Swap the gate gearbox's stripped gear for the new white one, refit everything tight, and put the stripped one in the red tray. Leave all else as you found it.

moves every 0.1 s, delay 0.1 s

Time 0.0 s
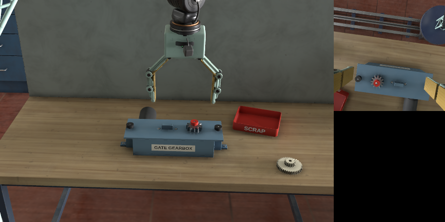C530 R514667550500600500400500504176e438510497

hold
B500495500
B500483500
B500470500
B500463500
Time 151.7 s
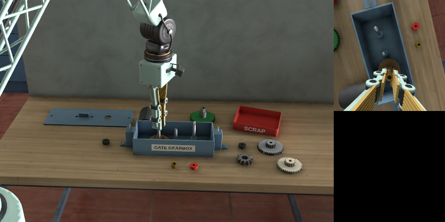C530 R494695569500600500457500410016e446515517

R499479476
R498493462
R498509453
R498525453
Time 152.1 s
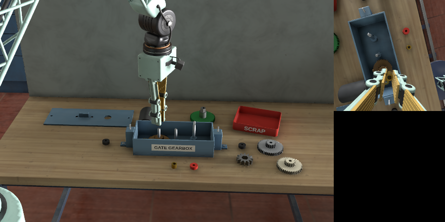C530 R494691555500600501457501410016e444510507

R498533458
R498541467
R498543475
R499538486
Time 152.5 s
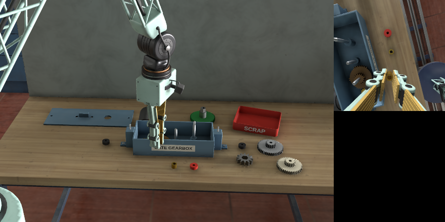C530 R493705541499600501457500410016e455515508

R499528494
R500517499
R500511500
hold
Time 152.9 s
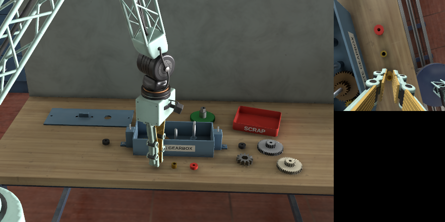C530 R493715539500600499457499410016e460521512

R500502500
hold
hold
R500500500500500500514
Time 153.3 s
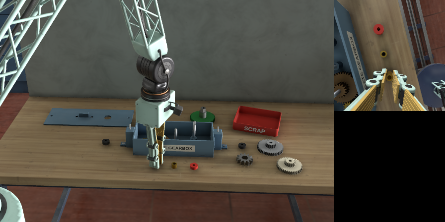C530 R493716538500600500457500410016e460521512

hold
hold
hold
hold
hold
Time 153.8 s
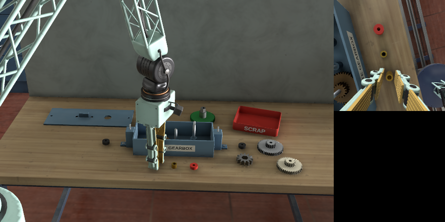C530 R493716538500600500457500410030e460521512

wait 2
R500494500
R500486500
R500473500500498500500
R501463502500497500516
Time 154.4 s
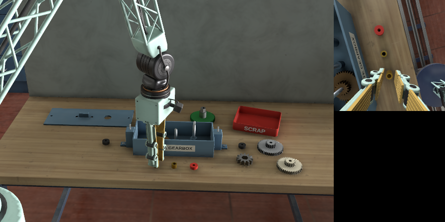C530 R493711539500600500458500409030e457517509

R500456510500497500500
R501455521500496500500
R502462535500495501500
R503472546500495501500
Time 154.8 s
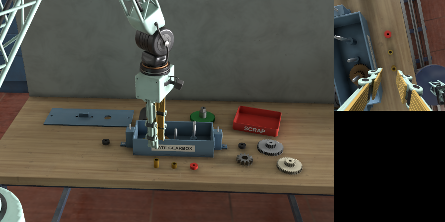C530 R493692546501600500463500407046e445508504

R503486552500496501500
R502497552500496500500
R502511541501496500500
R501522528501497500500
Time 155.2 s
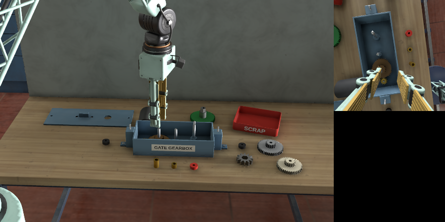C530 R494691567500600498469498405046e444513514

R501533513502498500500
R500538505502499500500
R500537500
R500532500
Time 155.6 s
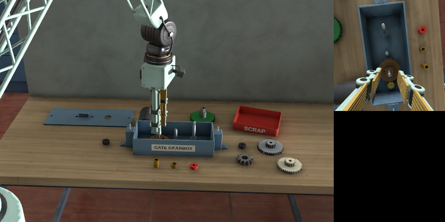C530 R495706570500600499471499404046e450521523

R500523500
R500515500
R499507499
hold
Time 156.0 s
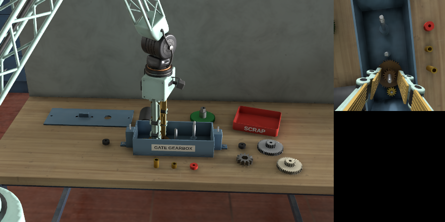C530 R495711569500600500471500404046e454525526

hold
R500499500500500500479
hold
hold
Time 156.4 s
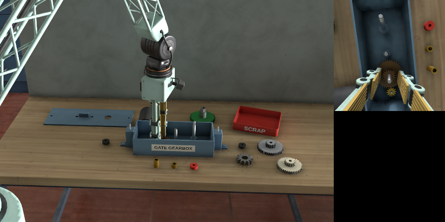C530 R495711569500600500471500404040e453525526

hold
hold
hold
R500500500500500500493
R500500500500500500504
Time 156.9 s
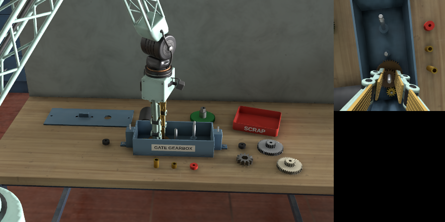C530 R495711569500600500471500404030e453525526

hold
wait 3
R500494500
R500487500
R500477500
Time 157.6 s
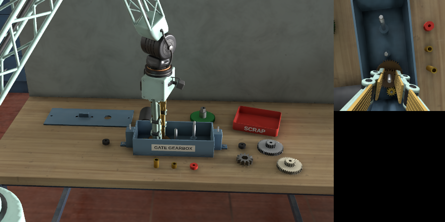C530 R494708569500600500471500404030e452524524

R500471500
R500467500
R500468500
R501469501
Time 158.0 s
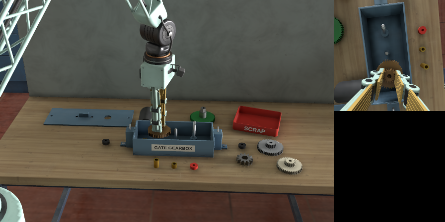C530 R495696569500600500471500404030e446516518

R504469501
R515472506
R528478511
R541487516
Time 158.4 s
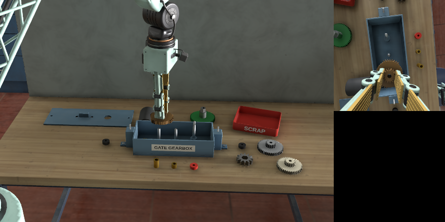C530 R500684572500600500471500404030e445513514

R550493518
R553498520
R554501521
R554504521
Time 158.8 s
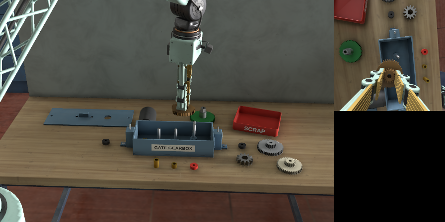C530 R521682580498600499471498404030e457522518

R554506520
R554508520
R553509520
R554510520
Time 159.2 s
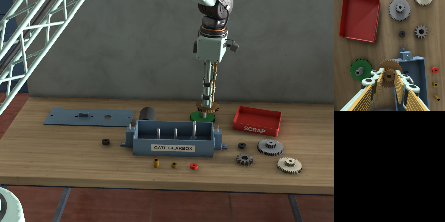C530 R543684588498600499471498404030e470536524

R554512520
R553514520
R552516520
R552518520
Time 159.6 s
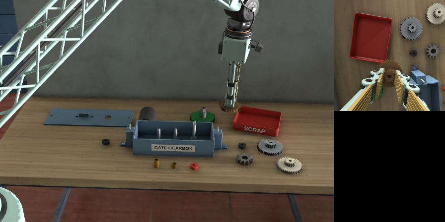C530 R568690597498600498471498404030e484555530

R550521519
R544525517
R536527514
R524524510
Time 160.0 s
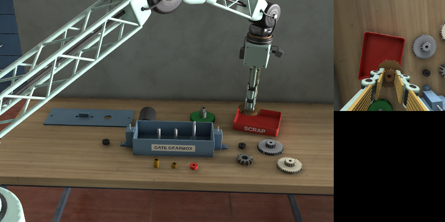C530 R585700603498600499471498404030e496578535

R512518505
R504509502
hold
R500501500
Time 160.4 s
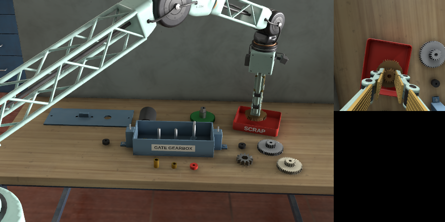C530 R587703604500600500471500404030e498582536

hold
R500501500
R500506500
R500512500
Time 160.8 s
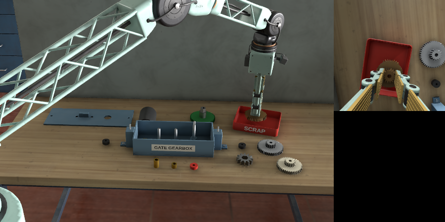C530 R587704604500600500471500404030e498583536

R500519500
R500522500
R501518500
R500511500
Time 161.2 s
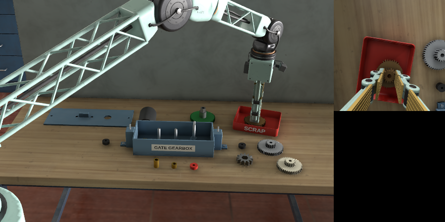C530 R587712604500600500471499404030e499587537

R500504500
hold
hold
R500501500500500500516
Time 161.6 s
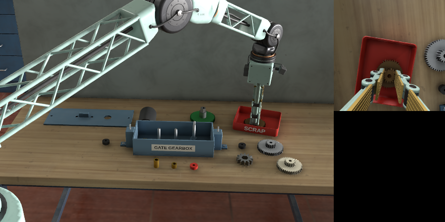C530 R587713604500600500471500404030e499587537

hold
hold
hold
hold
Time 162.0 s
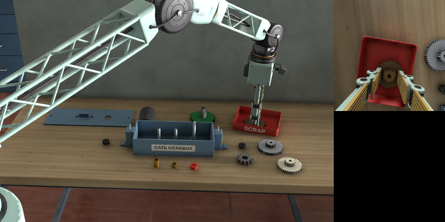C530 R587713604500600500471500404046e499587537

hold
R500494500
R500487500
R499476500
R500469498
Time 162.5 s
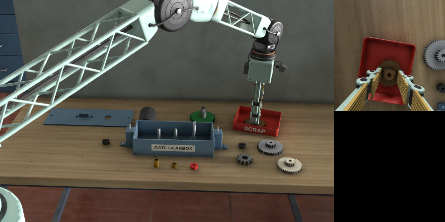C530 R587708604500600500471500404046e498585536

R503467490500501500500
R506473480
R509482466500501501500
R511488456500501501500
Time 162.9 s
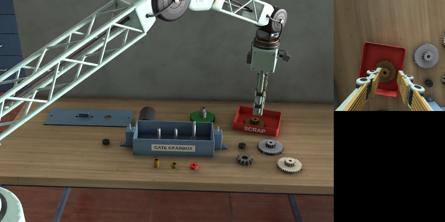C530 R589697596500600500470500405046e498575531

R514493449500502500500
R514496448500502500500
R514499448499502501500
R514502448499502501500
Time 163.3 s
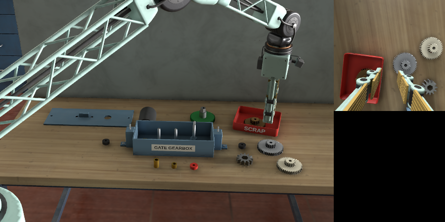C530 R595695574500600501467501406046e500566518

R514505449499502500500
R513506448499502500500
R514510449499502500500
R513514452499502500500
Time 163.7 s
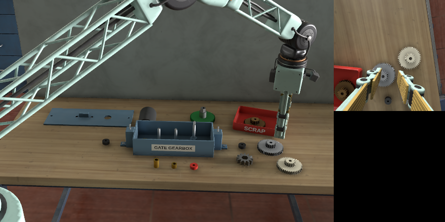C530 R601699550500600501464501407046e504562506

R511519459
R509522467498501500500
R505521480
R503515490
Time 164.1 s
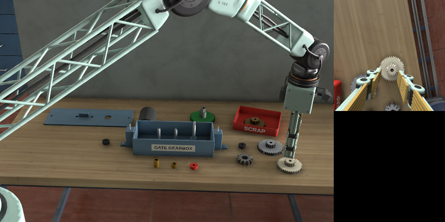C530 R604706539500600501463500407046e509564499

R501507498
R500502500
hold
hold
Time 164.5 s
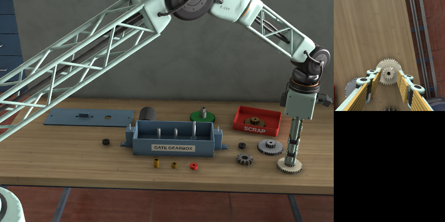C530 R604708538500600500463500407046e509565499

R500504501
R500507501
R500511501
R500511500
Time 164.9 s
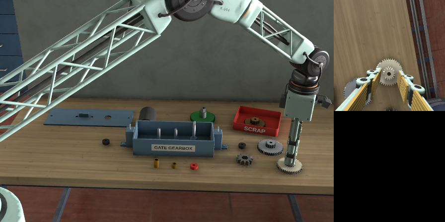C530 R604711538500600499463499407046e510567499

R501510500
R501508500
R500504500
hold
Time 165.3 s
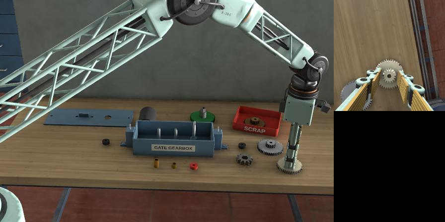C530 R605714538500600499463499407046e511569500

hold
R500500500500500500479
hold
hold
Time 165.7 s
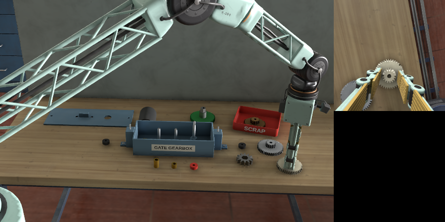C530 R605714538500600499463500407044e511569500

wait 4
R500500500500500500493
hold
hold
hold
R500500500500500500504
hold
hold
R500494500
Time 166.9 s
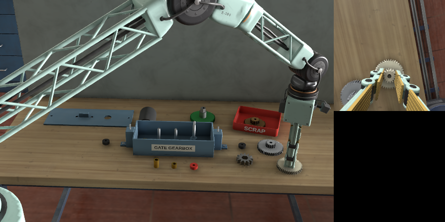C530 R605714538500600499463500407030e511569500

R497487501
R488477503
R477471507
R464468510500499500500
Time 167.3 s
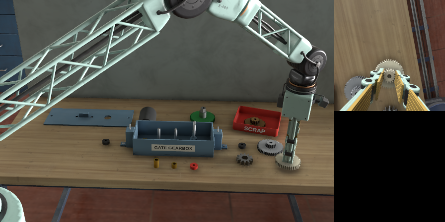C530 R600706540501600500463500407030e506561500

R457471512
R452475513
R450478514
R449481514499499503500
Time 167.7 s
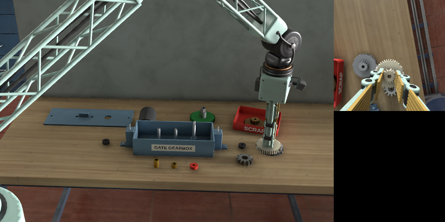C530 R578694546502600500464501407030e492543501

R449482515
R449483515500499503500
R449484515500499502500
R448486515
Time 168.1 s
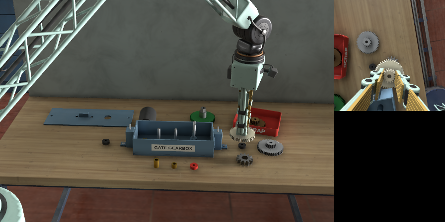C530 R559688551502600500465501406030e478530504

R447488515499499502500
R447489515
R447490515500499503500
R447492515500499503500
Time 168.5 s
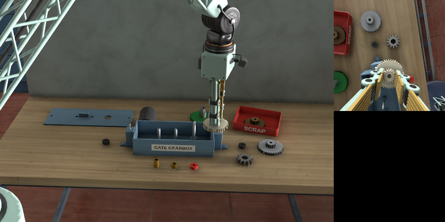C530 R534683558502600500466501406030e464520506

R447494515500499502500
R447496516500499502500
R447499516
R447505516500499502500
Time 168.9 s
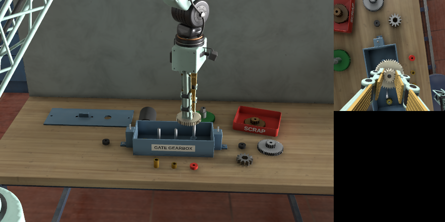C530 R514682564502600500467501406030e451514509

R450511515500499502500
R458520512500499502500
R469527509500499502500
R482526506
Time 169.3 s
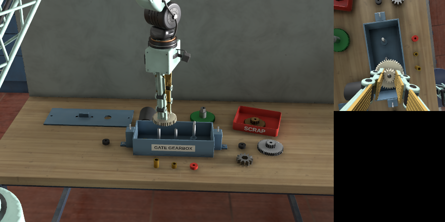C530 R495691569501600499469499405030e444513515

R492517502
R499508500
hold
hold
